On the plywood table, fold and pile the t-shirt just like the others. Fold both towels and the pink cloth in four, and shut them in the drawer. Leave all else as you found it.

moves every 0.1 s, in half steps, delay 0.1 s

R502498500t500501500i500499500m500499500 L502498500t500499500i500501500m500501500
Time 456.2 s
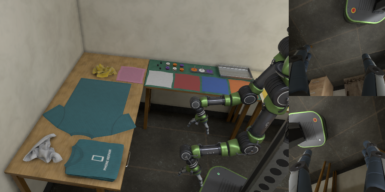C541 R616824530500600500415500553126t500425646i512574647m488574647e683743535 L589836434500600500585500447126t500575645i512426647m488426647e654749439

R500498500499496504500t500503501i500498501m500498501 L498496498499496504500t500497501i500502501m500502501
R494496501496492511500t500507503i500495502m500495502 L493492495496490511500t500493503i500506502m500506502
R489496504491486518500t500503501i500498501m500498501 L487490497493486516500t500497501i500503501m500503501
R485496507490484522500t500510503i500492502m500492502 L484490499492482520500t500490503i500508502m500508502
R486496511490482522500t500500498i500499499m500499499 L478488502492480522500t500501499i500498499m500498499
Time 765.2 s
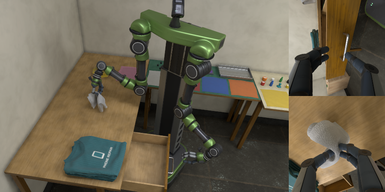C541 R423800589502600501552498585008t500488643i512512645m488512644e508784595 L588852481407534512534594496040t500529646i512472646m488472646e581784535

R529496410492464502500
R528498409490464502500
R530498406490464502500t500518492
R532498408490464502500
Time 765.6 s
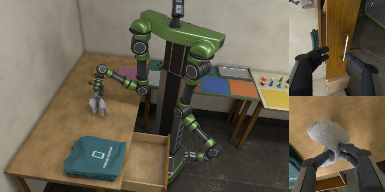C541 R428800574501600497534502594007t500488643i512512645m488512644e510784596 L588852481407534512534594496040t500529646i512472646m488472646e581784535

R532496408490464502500i500485494m500487495
R535496409490464502500m500486495
R535498413490462502500t500518491
R539498419490462502500i500484493
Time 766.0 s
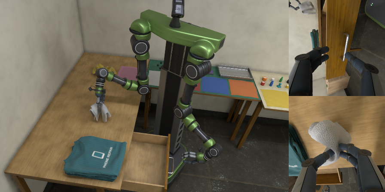C541 R433800559501600493515507599007t500488643i512513645m488512645e510784598 L588852481407534512534594496040t500529646i512472646m488472646e581784535

R542498426490462502500
R545498432490462502500
R551498441490462502500
R555500448492462502500
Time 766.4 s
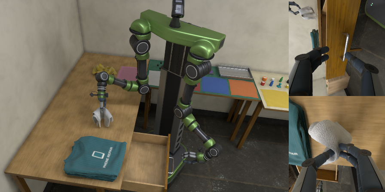C541 R439799546502599489494511599007t500488643i512513645m488512645e509784599 L588852481407534512534594496040t500529646i512472646m488472646e581784535

R560500455496460501500m500486494
R565500460498460500500
R572498463498460500500
R576500464498460498500
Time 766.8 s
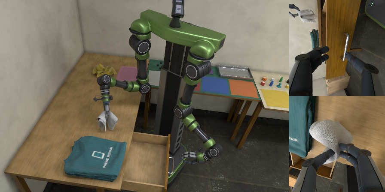C541 R449800538504599487472513595007t500489643i512513645m488512645e510784601 L588852481407534512534594496040t500529646i512472646m488472646e581784535

R581500467500460498500
R583500467500460498500
R585500468500460500500
R586500470498460500500
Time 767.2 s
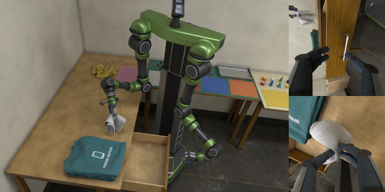C541 R462800533507599488452513587007t500489643i512513645m488512645e511783604 L588852481407534512534594496040t500529646i512472646m488472646e581784535

R586502470498460500500
R584502471498462498500
R582502471500462498500
R578502472500464498500
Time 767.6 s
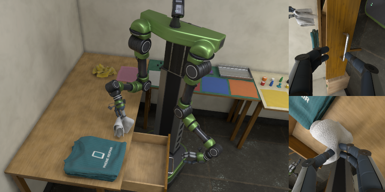C541 R476800528509599490434513574006t500489643i512513645m488512645e510783607 L588852481407534512534594496040t500529646i512472646m488472646e581784535

R574502473500464498500
R570502472500466500500
R566502472500466502500
R563504471501466504500
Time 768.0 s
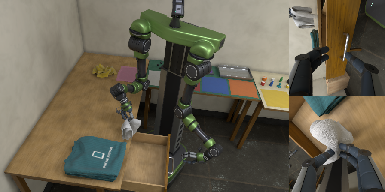C541 R488801523510599492421513560006t500489643i512513645m488512645e506783606 L588852481407534512534594496040t500529646i512472646m488472646e581784535

R560506474501468506500
R558506474501468506500
R554508475503470505500
R552510475503472505500
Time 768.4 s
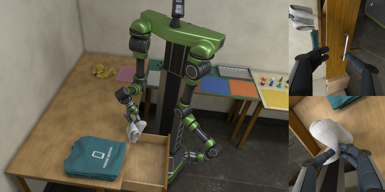C541 R498802518508600495411510545006t500489642i512513645m488512645e503784602 L588852481407534512534594496040t500529646i512472646m488472646e581784535

R550512476504472507500
R548512476502474508500
R545512479501474506500
R543510479501476506500
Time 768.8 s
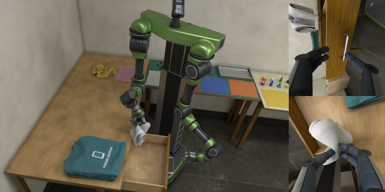C541 R506804514504600498405505531006t500489642i512513645m488512645e501784597 L588852481407534512534594496040t500529646i512472646m488472646e581784535

R539512482501476506500
R537510480501478506500
R533510483501480504500
R532508485501482504500
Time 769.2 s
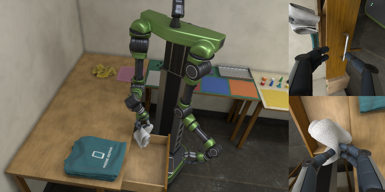C541 R512806511501600499402501519006t500489642i512513645m488512645e501784593 L588852481407534512534594496040t500529646i512472646m488472646e581784535

R523506491
hold
R504500499500496500500
hold
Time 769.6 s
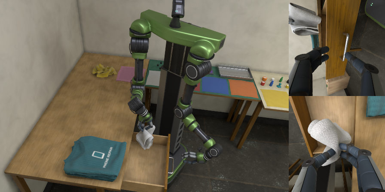C541 R515807509500600500401500513006t500490642i512513645m488512645e501784591 L588852481407534512534594496040t500529646i512472646m488472646e581784535

hold
hold
hold
hold
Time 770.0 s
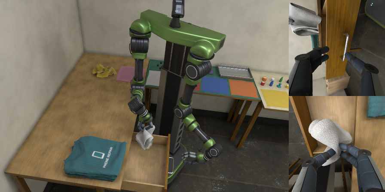C541 R515807509500600500401500512006t500490642i512513645m488512645e501784590 L588852481407534512534594496040t500529646i512472646m488472646e581784535

R497498505
hold
hold
R498500502
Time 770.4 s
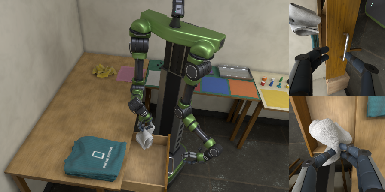C541 R515807509500600500401500512006t500490642i512513645m488512645e501784591 L588852481407534512534594496040t500529646i512472646m488472646e581784535

hold
hold
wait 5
R502512500500500502500
R502526498501500506500
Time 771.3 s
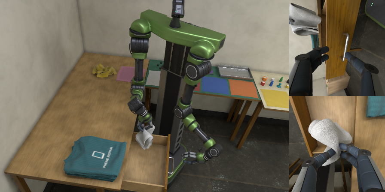C541 R515807509500600500401500512006t500490642i512513645m488512645e501784591 L588852481407534512534594496040t500529646i512472646m488472646e581784535

R503542495500500508500
R503548493500500510500
R503554493500498510500
R503554493500498510500
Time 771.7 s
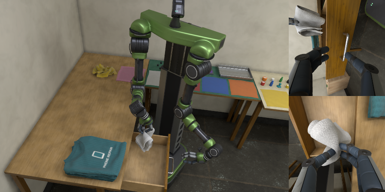C541 R515815507495600501401495512006t500490642i512513646m488513645e501784591 L588852481407534512534594496040t500529646i512472646m488472646e581784535

R503556493500498512500
R501556496500500512500
R501554496501500514500
R502550498501500514500
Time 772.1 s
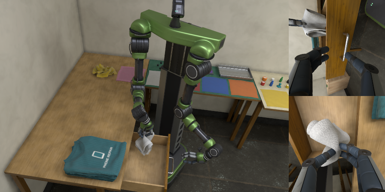C541 R515824506488599502401488512006t500490642i512513646m488513645e501784592 L588852481407534512534594496040t500529646i512472646m488472646e581784535

R500546498502500518500
R498544500502500520500
R493540504503500524500
R486538503501500524500
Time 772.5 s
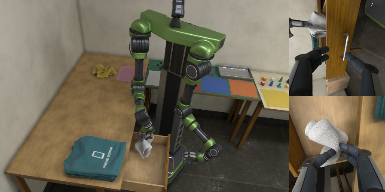C541 R515832506478597503403477512006t500490642i512513646m488513646e501784591 L588852481407534512534594496040t500529646i512472646m488472646e581784535

R480534504501498526500
R475532505501498526500
R471526506503498524500m500484493
R469524506502500522500
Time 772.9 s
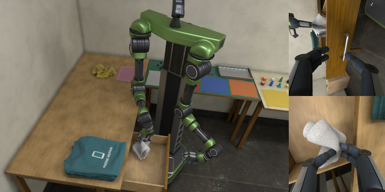C541 R511837506464593504407464511005t500491641i512514646m488513646e502784591 L588852481407534512534594496040t500529646i512472646m488472646e581784535

R471518506502500520500t500515493
R475516505502500518500
R486516503501500514500
R498518500i500482492
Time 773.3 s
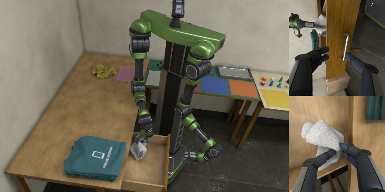C541 R506840507455589505412454511005t500491641i512514646m488514646e502784591 L588852481407534512534594496040t500529646i512472646m488472646e581784535

R508522500
R513524502t500515493
R516524501
R520526500
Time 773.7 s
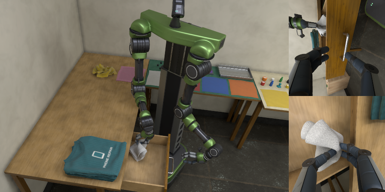C541 R508844507453588506412453511005t500491641i512514646m488514646e502784590 L588852481407534512534594496040t500529646i512472646m488472646e581784535

R522526500500500498500
R524526499499500496500
R528526498
R530526498499500496500
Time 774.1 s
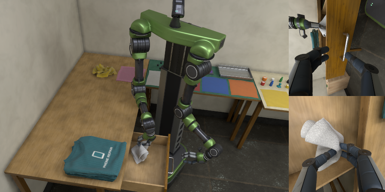C541 R512848506454589506412454511005t500491641i512514646m488514646e502784589 L588852481407534512534594496040t500529646i512472646m488472646e581784535

R532526498
R532524498499500496500
R524518499
hold
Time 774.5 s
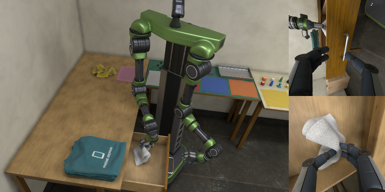C541 R517852506456590505411456511005t500491641i512514646m488514646e503784587 L588852481407534512534594496040t500529646i512472646m488472646e581784535

hold
hold
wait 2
R506500501
R516502501500498498500
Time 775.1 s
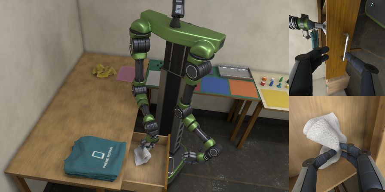C541 R517853506456590505411456511005t500491641i512514646m488514646e503784587 L588852481407534512534594496040t500529646i512472646m488472646e581784535

R524506499499498496500
R526508499499500494500
R528508498499500494500
R528510498499500494500
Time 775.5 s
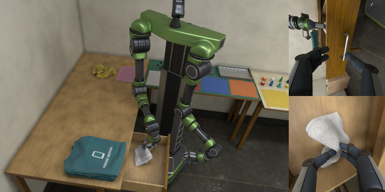C541 R521854505459591505410458511005t500491641i512514646m488514646e504784586 L588852481407534512534594496040t500529646i512472646m488472646e581784535

R530512498499500494500
R530514498499500494500
R530514498499500494500
R530516498500500492500
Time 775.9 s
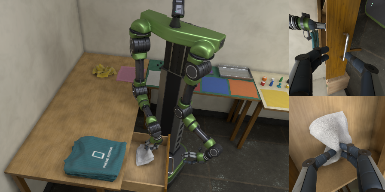C541 R526856505461592505409461511005t500491641i512514646m488514646e504783585 L588852481407534512534594496040t500529646i512472646m488472646e581784535

R528516498500500490500
R528518498500500490500
R528522498498498488500
R528524498498498488500
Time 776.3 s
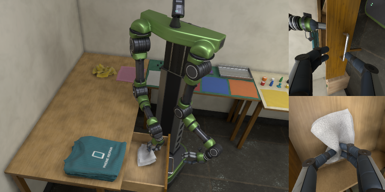C541 R531860504466594505407466511006t500491642i512514646m488514646e505783583 L588852481407534512534594496040t500529646i512472646m488472646e581784535

R526524499498500488500
R522524500498500488500
R518526498498500488500
R516526499498500488500t500516492
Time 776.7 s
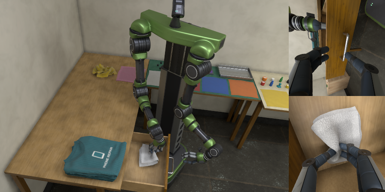C541 R535864503472596503405472512006t500490642i512513646m488513646e506783582 L588852481407534512534594496040t500529646i512472646m488472646e581784535

R512526500497500486500
R511526502497500486500
R509526502497500486500
R506524501498500488500
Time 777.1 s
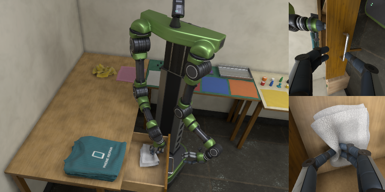C541 R537868503479598502403479512006t500490642i512513646m488513646e506783582 L588852481407534512534594496040t500529646i512472646m488472646e581784535

R504518501
hold
hold
hold
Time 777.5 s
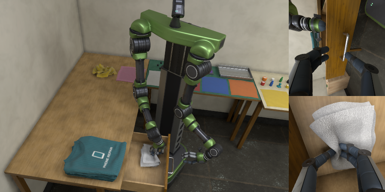C541 R538871503483598502402482512006t500490642i512513646m488513646e506783581 L588852481407534512534594496040t500529646i512472646m488472646e581784535

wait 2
R496492503500498498500
R495484503499498494500
R493474504500498492500
R493468504500500492500
